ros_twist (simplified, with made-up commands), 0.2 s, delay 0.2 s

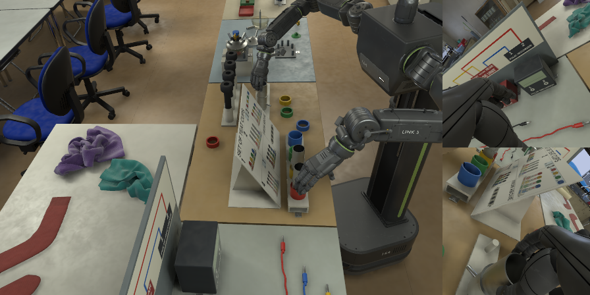R 435 -343 140, 0 0 -100, 64 76 0, 43, tips 13 10 105, 18 67 106, 3 65 106, -10 65 102, -23 64 92. L 562 440 356, 0 0 -100, -100 0 0, 81, tips 13 10 103, 18 -89 104, 3 -90 105, -11 -90 102, -24 -88 86. Base. Camera 927 1072 1140, -14 -73 -67, -96 26 -8

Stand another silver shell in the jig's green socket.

right_twist: {linear: {x: 0.000, y: 0.000, z: 0.000}, angular: {x: 0.00, y: 0.00, z: 0.00}}
right_gripper: {position: 0.023}
right_thumb: {thumb_x: 0.005, thumb_y: 0.040, thumb_z: -0.014}
right_index: {index_x: 0.001, index_y: 0.008, index_z: -0.008}
right_middle: {middle_x: 0.004, middle_y: 0.021, middle_z: -0.006}
right_ring: {ring_x: 0.000, ring_y: 0.000, ring_z: 0.000}
right_little: {little_x: 0.000, little_y: -0.007, little_z: -0.001}
left_twist: {linear: {x: -0.001, y: 0.002, z: 0.000}, angular: {x: 0.00, y: 0.00, z: 0.00}}
left_gripper: {position: 0.081}
left_thumb: {thumb_x: 0.000, thumb_y: 0.000, thumb_z: 0.000}
left_index: {index_x: 0.000, index_y: 0.000, index_z: 0.000}
left_middle: {middle_x: 0.000, middle_y: 0.000, middle_z: 0.000}
left_ring: {ring_x: 0.000, ring_y: 0.000, ring_z: 0.000}
left_little: {little_x: 0.000, little_y: 0.000, little_z: 0.000}
cmd_vel: {linear: {x: 0.000, y: 0.000}, angular: {z: 0.00}}
